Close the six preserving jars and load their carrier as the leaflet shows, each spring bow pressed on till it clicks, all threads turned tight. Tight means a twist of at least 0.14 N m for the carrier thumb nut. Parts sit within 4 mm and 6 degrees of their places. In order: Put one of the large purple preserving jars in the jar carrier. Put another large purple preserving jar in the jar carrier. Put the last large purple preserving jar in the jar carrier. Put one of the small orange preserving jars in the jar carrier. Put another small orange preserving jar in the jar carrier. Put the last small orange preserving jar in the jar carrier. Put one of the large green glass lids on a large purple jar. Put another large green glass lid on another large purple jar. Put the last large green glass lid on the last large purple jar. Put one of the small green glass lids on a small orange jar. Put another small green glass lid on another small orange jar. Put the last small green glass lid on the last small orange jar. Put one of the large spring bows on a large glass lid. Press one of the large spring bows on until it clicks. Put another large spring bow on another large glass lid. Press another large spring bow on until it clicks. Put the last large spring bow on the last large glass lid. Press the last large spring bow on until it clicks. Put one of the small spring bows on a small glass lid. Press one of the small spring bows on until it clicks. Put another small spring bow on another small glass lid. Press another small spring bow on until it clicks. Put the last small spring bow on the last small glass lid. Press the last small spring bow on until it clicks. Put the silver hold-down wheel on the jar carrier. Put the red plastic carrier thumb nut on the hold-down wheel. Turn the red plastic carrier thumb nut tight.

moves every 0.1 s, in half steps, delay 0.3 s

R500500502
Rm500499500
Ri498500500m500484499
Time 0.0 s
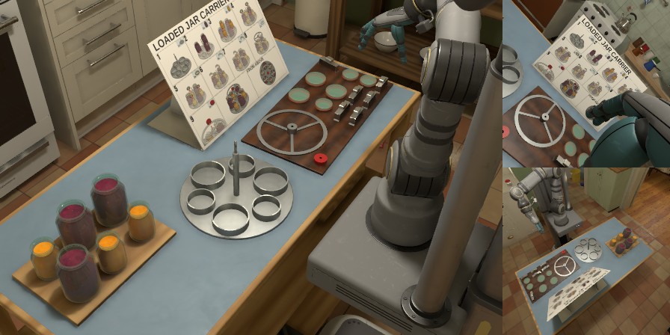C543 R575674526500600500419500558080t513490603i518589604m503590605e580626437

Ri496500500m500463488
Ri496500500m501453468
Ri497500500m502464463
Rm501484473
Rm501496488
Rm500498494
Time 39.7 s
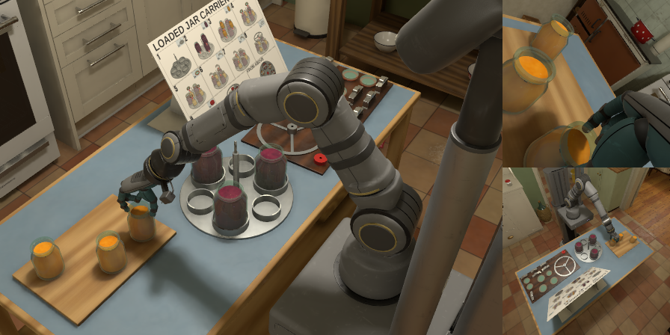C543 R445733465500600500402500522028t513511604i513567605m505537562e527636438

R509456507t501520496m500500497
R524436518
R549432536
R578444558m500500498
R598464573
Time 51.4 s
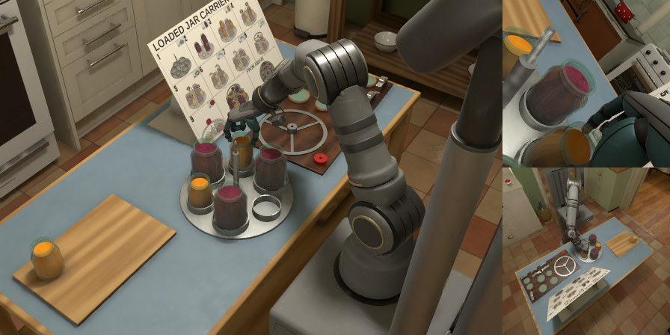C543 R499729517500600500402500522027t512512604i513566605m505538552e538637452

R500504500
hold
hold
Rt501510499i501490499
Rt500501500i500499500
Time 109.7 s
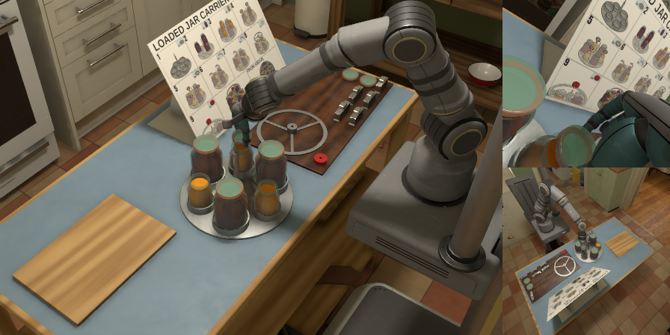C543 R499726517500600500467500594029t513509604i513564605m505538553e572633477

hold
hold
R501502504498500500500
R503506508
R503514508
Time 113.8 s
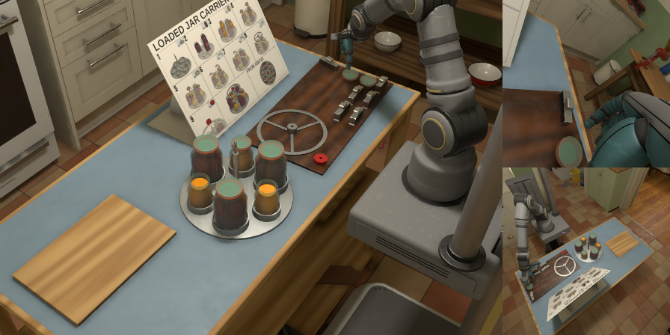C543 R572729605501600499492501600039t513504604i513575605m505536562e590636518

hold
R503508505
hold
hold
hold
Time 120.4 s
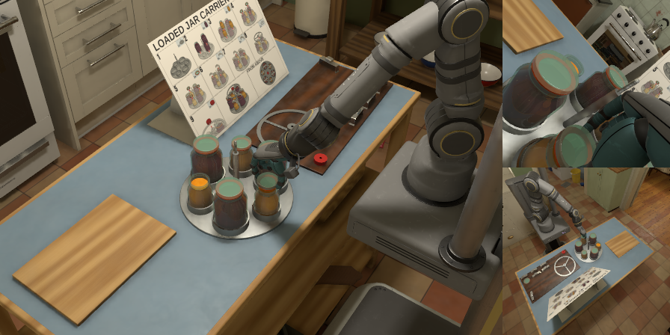C543 R513726482500600500419500558029t512510604i513565605m505537552e591625481

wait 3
R501504504500500502500
R499510504
R501518504
R500524502
hold
hold
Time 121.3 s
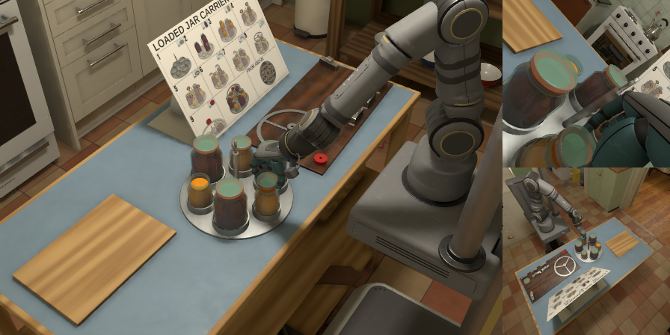C543 R513727482499600500419499558029t512510604i513565605m505537552e591625482

hold
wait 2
R500500502500498500500t500506500i500494500
R500498502t500499500i500499500
Ri500501500
R501494504500502500500t500499500i500501500
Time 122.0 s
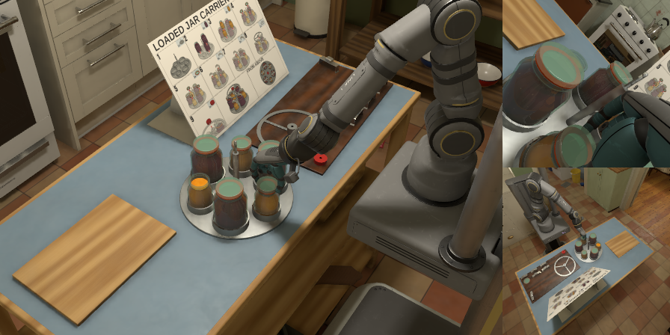C543 R513730482499600500419499558029t512510604i513565605m505537552e589626482

R505474507t500498500i500502500
R508450515500504500500t500497500i500503500
R519426537500508500500t500494500i500508500m500499504
R527416565500514500500t500496500m500500505
R536426596500520500500t501498500m500500505
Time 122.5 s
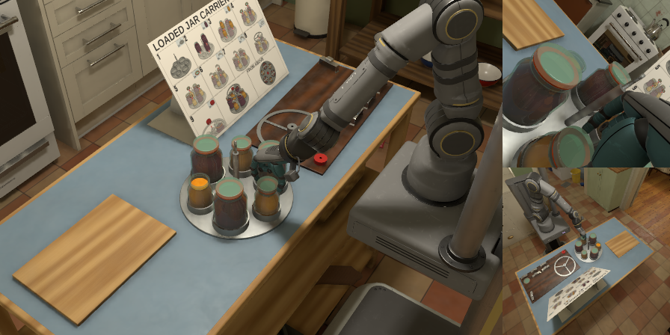C543 R513728482499600500419499559033t512507604i512568606m505537552e590626482

R541444619498524500500m500500505
R543462636498526500500m500500505
R542472642500528500500
R541478646500528500500
R541480646502528498500m500500501
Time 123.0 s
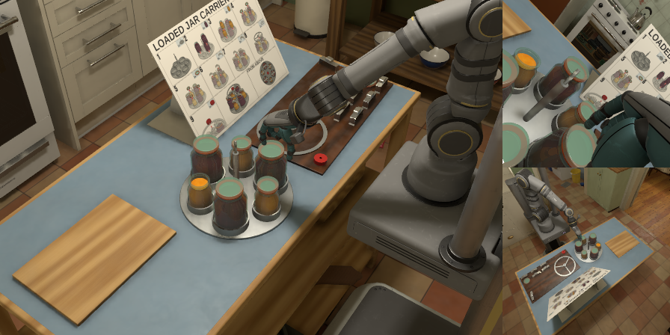C543 R518716495499600500425499566040t512503604i512575606m505537558e605624481

R543480646500528498500
R543480646500528498500
R550482643500530500500
R554484641502530500500
R565488635502530500500
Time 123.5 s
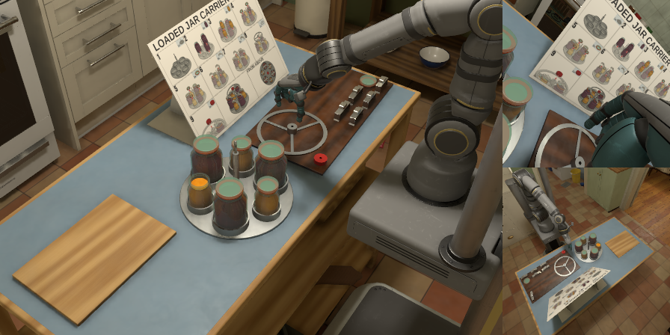C543 R526711523499600500438500578040t513503604i512575606m505537562e609624482

R576494630502530500500
R587498624500528500500
R596502615500528500500
R603504610500528498500
R608508607500530498500
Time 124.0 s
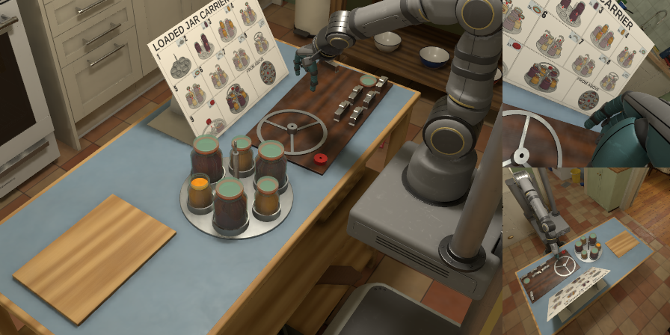C543 R539708552499600500457500590040t513503604i512575606m505537562e606624485

R610512605500530498500
R610518603500528500500
R608522603502528500500
R606528602502528500500
R601544600502528498500
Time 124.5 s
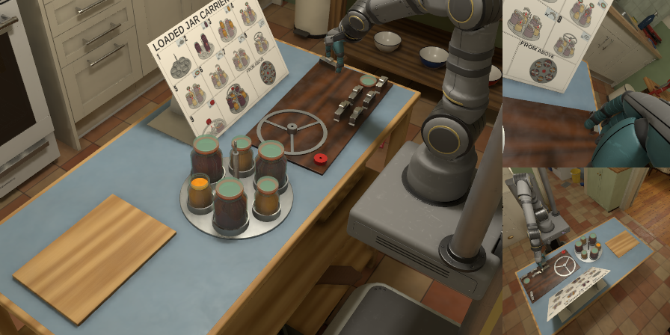C543 R557709571500600499473500596040t513503604i512575606m505537562e603624489

R595562597500526498500
R582586589500522498500
R569604579500520500500
R553616566500516500500
R538616556502514500500
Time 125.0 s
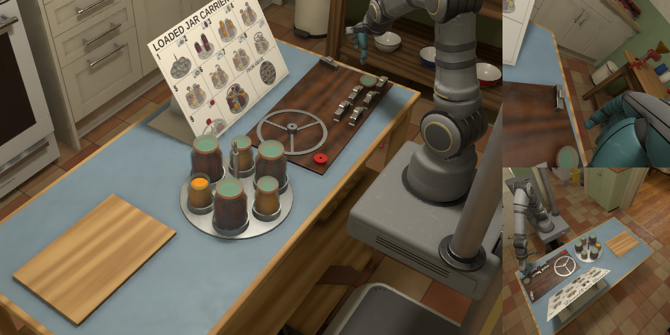C543 R579717593500600500493500600040t513503604i512575606m505537562e596627500

R528602545502510500500
R519582533502508500500
R511552520
hold
hold
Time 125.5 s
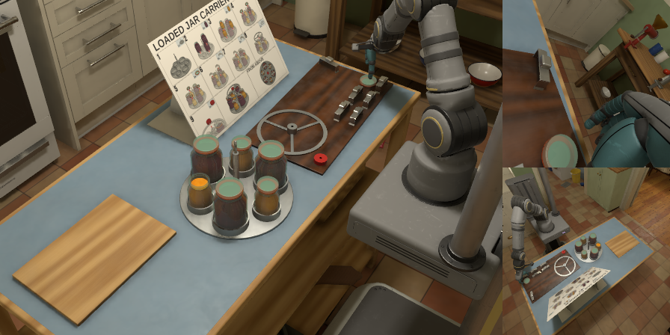C543 R588738605500600500503500600040t513503604i512575606m505537562e592637520

hold
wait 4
R498500498
hold
hold
hold
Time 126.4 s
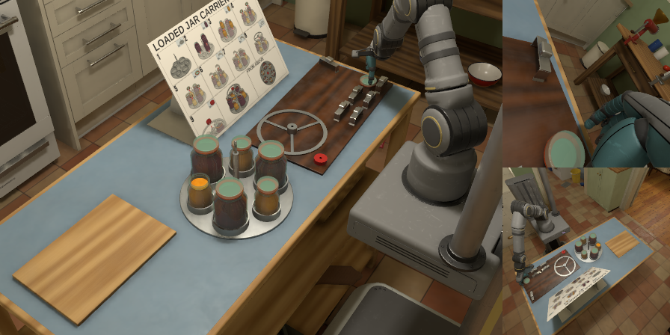C543 R589743607500600500504500600040t513503604i512575606m505537562e592641525

hold
R500510500
R502522500
R502528500498502500500
R500528500
hold
R500510500
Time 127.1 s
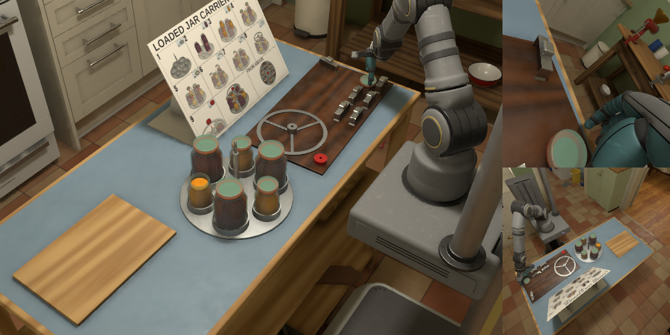C543 R589744606500600500504500600040t513503604i512575606m505537562e592642525

hold
R500502500
hold
hold
hold
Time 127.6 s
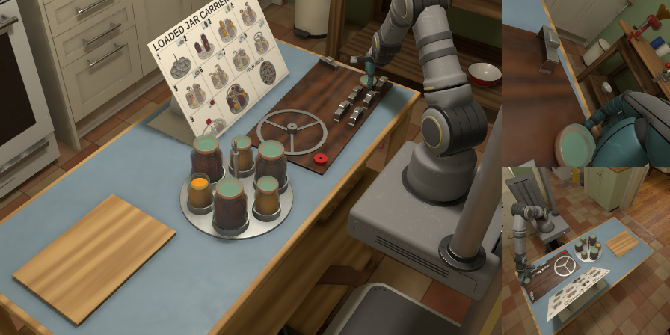C543 R589748606500600499505501600040t513503604i512575606m505537562e591643527

Rt500503500i501499500
Rt500506500i501496500
hold
Rt500505500i500496500
Rt500504500i500496500
Rt500504500i500496500
Rt500504500i500496500
Rt500500501i500499500
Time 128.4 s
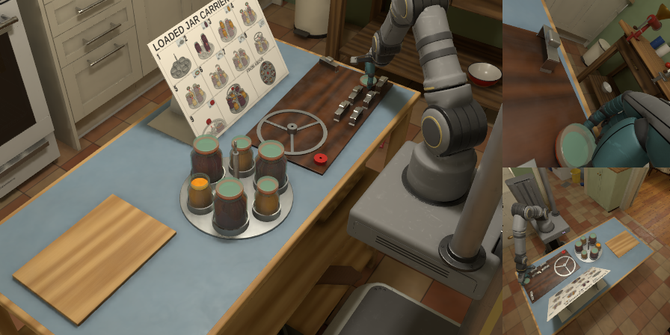C543 R589748606500600499505501600032t513509604i513571606m505537562e591644527

Rt500504500i500495500m500500499
Rt500508499i500491499m500500497
R500496500t501511499i501490499
R500482500m500500497
R496462497500498500500t501512499i501488499m500500497
R488432488502494500500
R475406476502490500500m500500497
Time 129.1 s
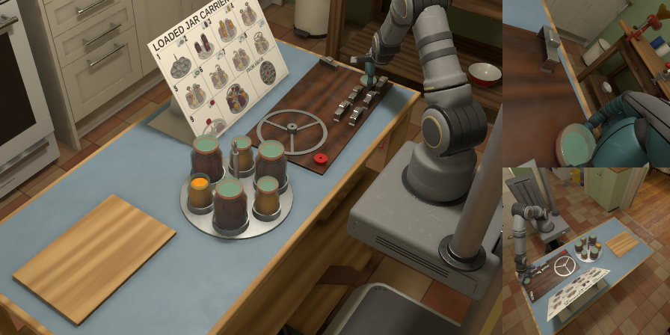C543 R589748606500600499505501600028t513511604i513567605m505537560e591644527

R463384462500486500500
R454372453500484500500
R447366446498482500500m500500498
R442370439498480500500
R432384427498474500500
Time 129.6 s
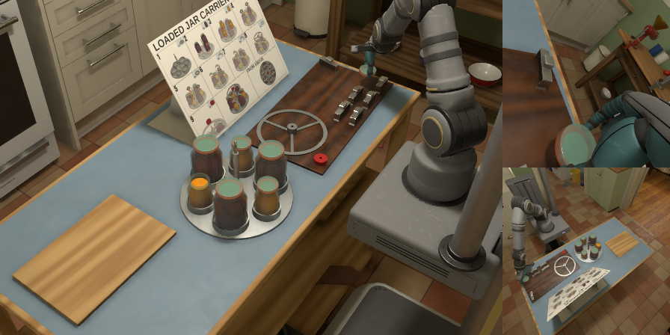C543 R587735604500600500501500600027t513512605i513567606m505537556e592636519

R421406416500470500500m500501498
R409436404500466500500
R400464396500462500500
R393490391498460500500
R391504389498460500500
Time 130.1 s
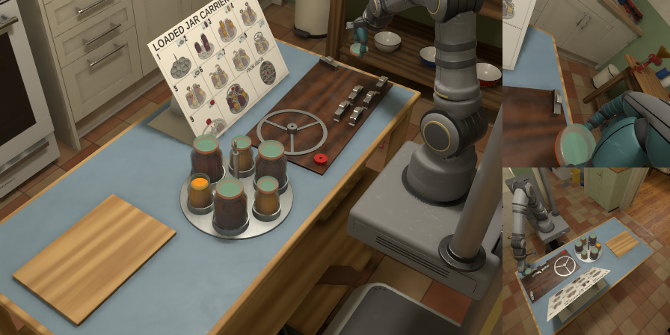C543 R575712591500600500486500599028t513512605i513567606m505537553e597626499

R391512387498460500500
R391512387498460500500
R393510387500458500500
R391508387500458500500
R391502387500458500500
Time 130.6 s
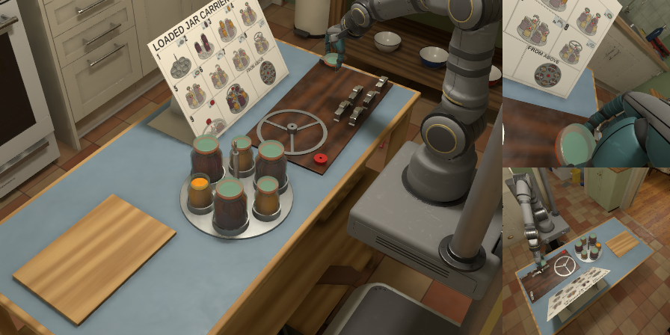C543 R555708570500600500461500592028t513512605i513567606m505538552e604624488

R391500387498460500500
R393496387498460500500
R393494387498460500500
R393492387498458500500
R391488389498458502500
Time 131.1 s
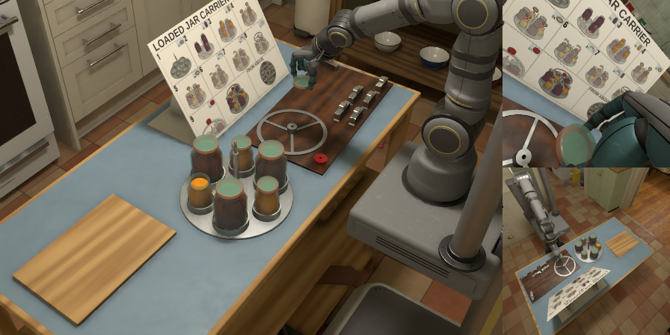C543 R534709548501600500437500578028t513512605i513567606m505538552e604624485

R391486389500458502500
R393484389500460502500
R393484387500460500500
R393484387498460500500
R393490387498460500500
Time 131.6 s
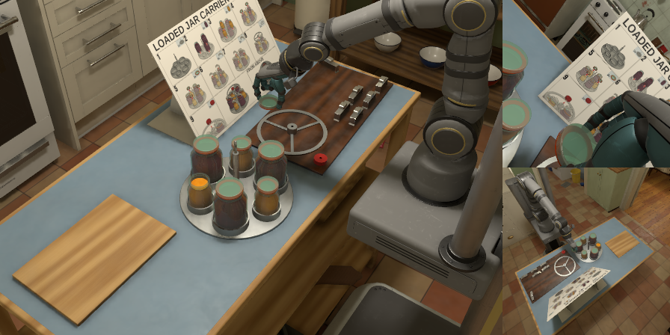C543 R513708526501600500418501558028t513512605i513567606m505538552e599624486

R395502390498460502500
R400528396500462502500
R409556406500464502500
R424586422500470502500
R440604439500476502500
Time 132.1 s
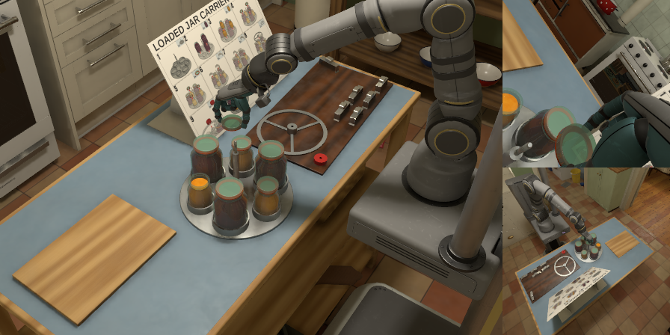C543 R492705504502600500406501534028t513512605i513567606m505538552e588626487

R459600460500484502500
R475586474500490500500
R488554488
R497528495
hold
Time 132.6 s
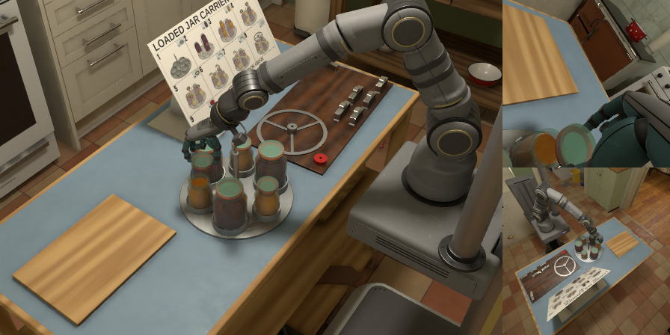C543 R477721488501600500401501514028t513512605i513567606m505538552e571634487

hold
hold
hold
hold
hold
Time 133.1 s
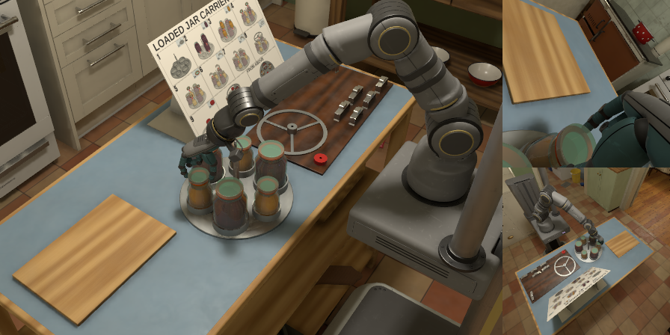C543 R476728486501600501401501512028t513512605i513567606m505538552e567637487

R501498504
Rt500512498
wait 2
R502502502498500502500
R502506502
R502512502
R502516502
R502514502
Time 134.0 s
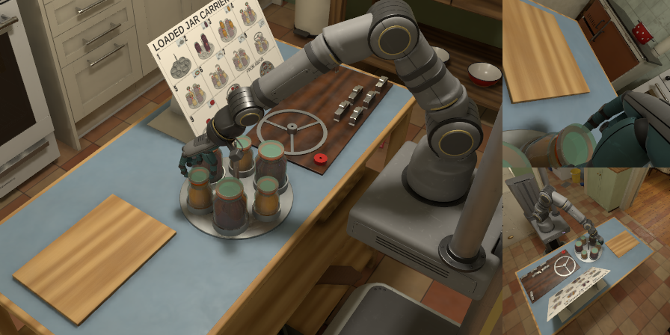C543 R476728487501600500401501512028t512512604i513567606m505538552e567637487

hold
hold
hold
hold
hold
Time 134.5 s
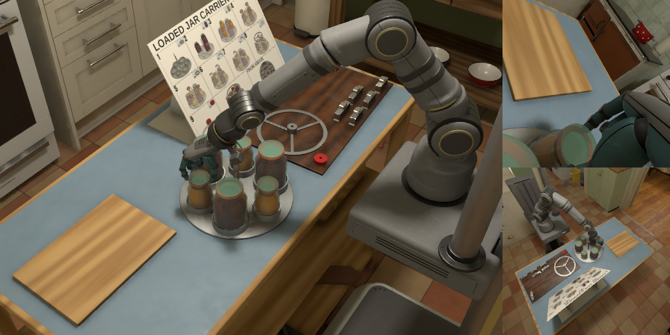C543 R476730487500600500401501512028t512512604i513567606m505538552e566638487

R500498502500498500500t500506499i500494499
R502498502t500499500i500499500
Ri500501500
R502494502t500499500i500502500
R503472505500502500500t500498500i500502500
R507444507t500497500i500503500
R514408514t500493500i500506500m500499504
R523384522i500505500m500498506
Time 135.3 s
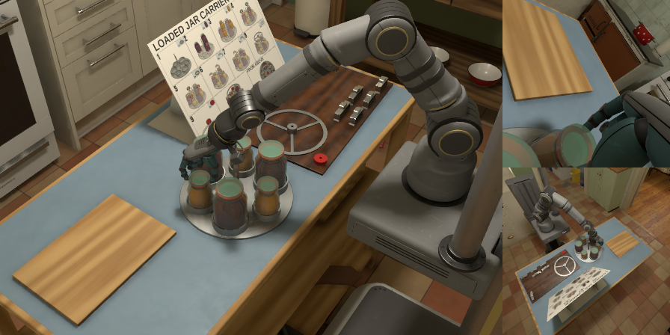C543 R476730487500600500401500511031t512510604i513569606m505538552e566638487

R543376541500498500500m500499507
R561384555m500500505
R582408575m500500504
R596434589500498500500
R607456599498498500500t500501500m500500502
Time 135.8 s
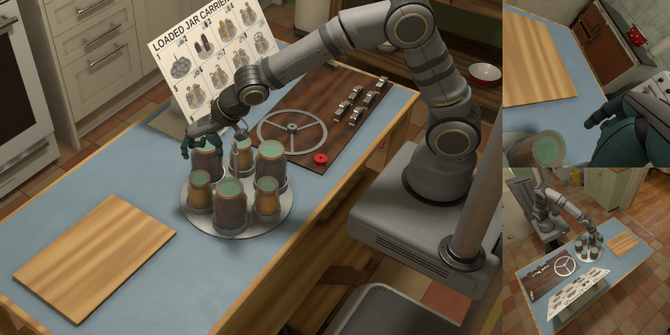C543 R479714490500600500401500512039t512504604i513575606m505536558e575632489

R612470603498496500500
R612478603
R612480605500498500500
R612484605500502500500
R614486606500504500500
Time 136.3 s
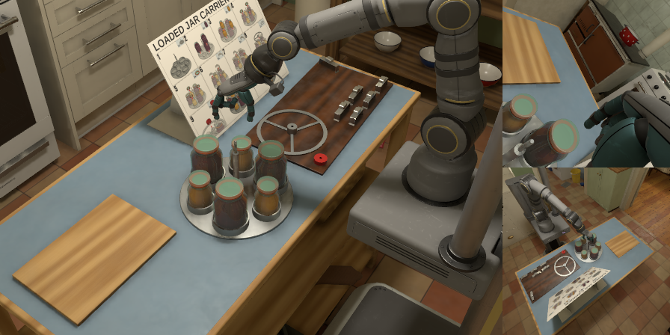C543 R497700506500600499401500511040t512503604i513575606m505536562e594625488

R614492606500508498500
R614496606500512498500
R614502606500518498500
R614508606500522500500
R612512603500526500500
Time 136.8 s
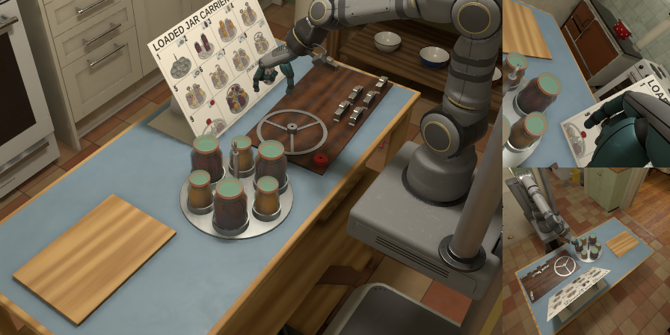C543 R519697527499600499401500512039t512504604i513575606m505536562e604624482

R612518603500528500500
R610526603500530498500
R609538601500532498500
R600560593500532498500
R589584582500530498500
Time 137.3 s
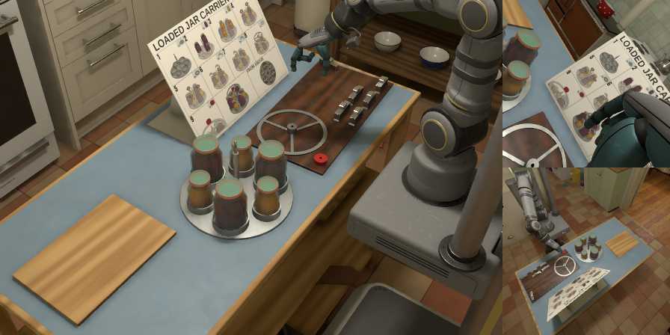C543 R541698547499600499403499526039t512504604i513575606m505536562e606624482

R571610565500526498500
R555628551502522498500
R541636536502518498500
R530634527502514498500
R523616520500510498500
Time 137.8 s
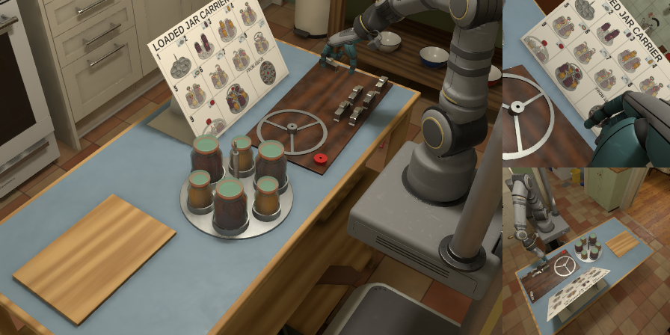C543 R560711565499600499411500545039t512504604i513575606m505536562e603624491

R516592514500506500500
R511556510
R505528505
hold
hold
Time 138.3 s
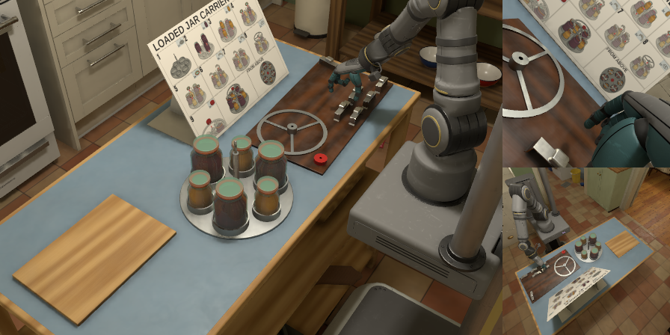C543 R566735570500600499415500553039t512504604i513575606m505536562e599629508

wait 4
R498500500
hold
hold
hold
Rt500503500i500499500
Rt500508500i500493500
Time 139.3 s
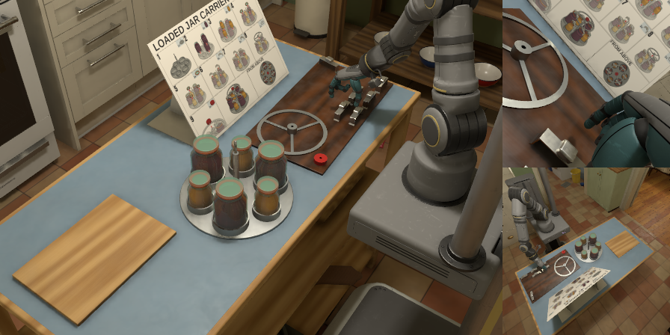C543 R567739571499600500416500554039t512504604i513575606m505536562e598631511

Rt500512500i500490500
Rt500511500i500490500
Rt501500500i500499500
Rt501504499i501495499m500500499
Rt500499500i500497500m500501500
Rt500503500i500495500m500500501
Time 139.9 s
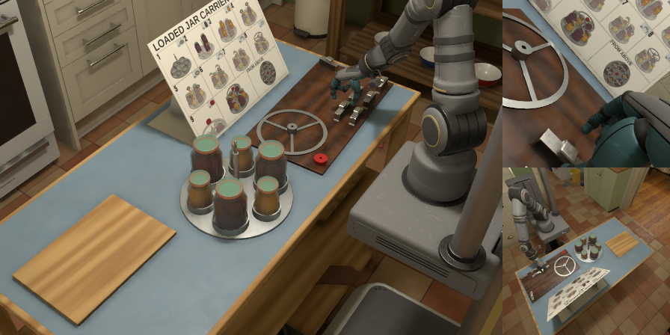C543 R567739571499600500416500554023t512515604i513565606m505536562e598631511

Ri500498500m500500501
Rt500507499i500494499m500500499
R498502502t500499500i500499500m500500499
R498514502t500503500i500496500
R498526502500500498500t500499500i500502500m500500501
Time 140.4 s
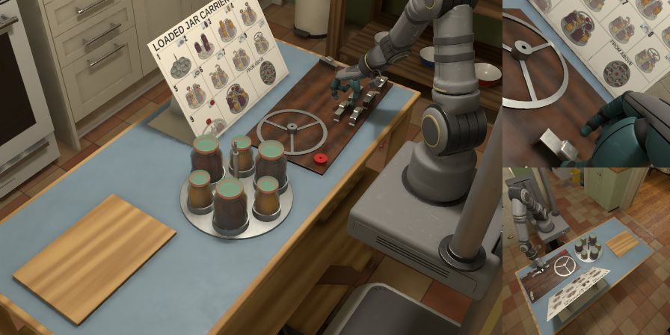C543 R567739571499600500416500554020t513516604i513561605m505537563e598631511

R500526500i500501500
hold
hold
hold
hold
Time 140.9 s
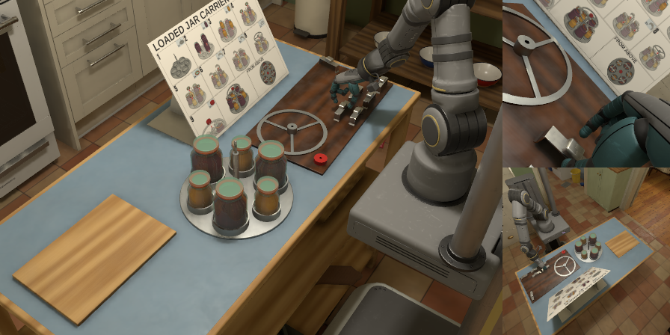C543 R566742571500600500415500553018t513518604i513560605m505537562e598632513

Rt500502501i500498500
Rt500504501i500495500
hold
Rt500505500i500495500
Rt500506500i500495500
Ri500495500
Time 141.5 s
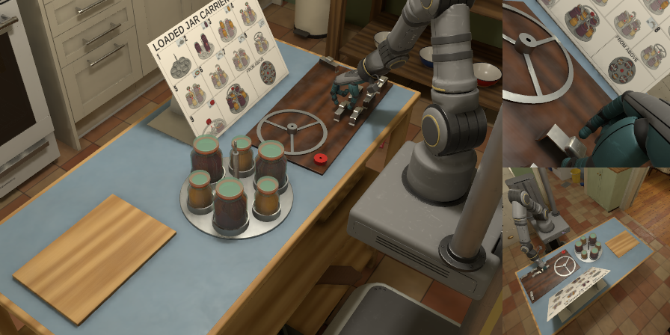C543 R566742571500600500416500554014t513520605i513558605m505537563e597632514

Rt499505500i500495500
Rt499506500i500495500
Rt500504499i500496499
Rt501509497i501491497m500500498
Rt502514495i503487495m500500497
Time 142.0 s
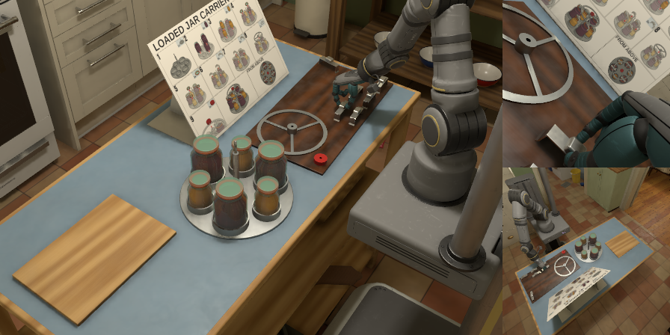C543 R566742571500600500416500554006t513526605i513552606m505537563e597632514

Ri502487495
R500498502t501515495i502486495m500500497
R500484500m500500497
R498464500
R487436492
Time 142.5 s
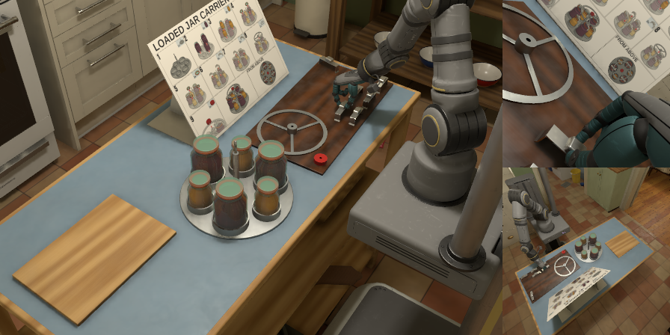C543 R566742571500600500416500554004t513527605i513551605m505537560e597632514

R474412484m500500497
R448394480500502500500
R426390479
R402400478500504500500t502514495m500500498
R385418469500504500500
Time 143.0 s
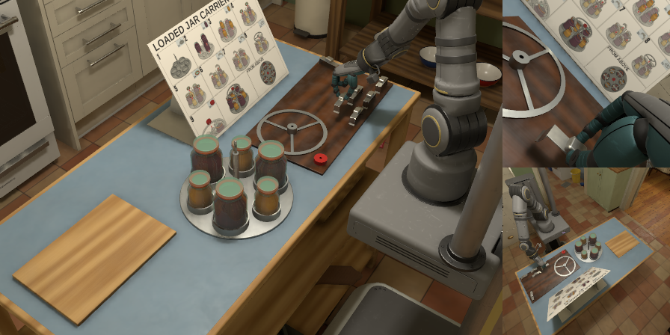C543 R564733569500600500416500554003t513528605i513551606m505537556e598629507

R375442455500506500500
R372462437
R381480416500506502500
R394488398500506502500
R416490381500506502500
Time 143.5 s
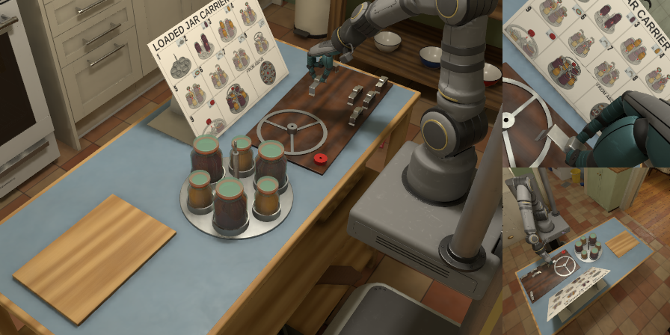C543 R545716563501600500417501556003t513528604i513551606m505537554e599625495

R434486369500506502500
R452478362
R462474357500506502500
R469472356
R470474358500506500500
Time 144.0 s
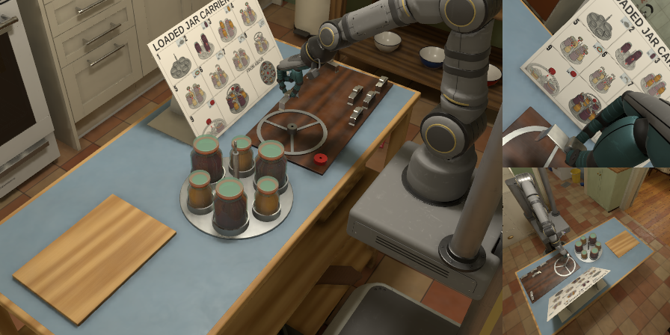C543 R526713542500600500419500558003t513528604i513551606m505537554e600624488

R463484365498506500500
R459494377498506500500
R463518410
R474534444
R486534474
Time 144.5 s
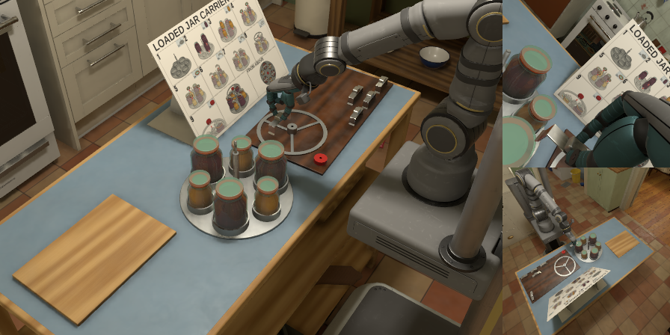C543 R520708514500600501421500561003t513528604i513551606m505537554e607624478

hold
hold
hold
hold
hold
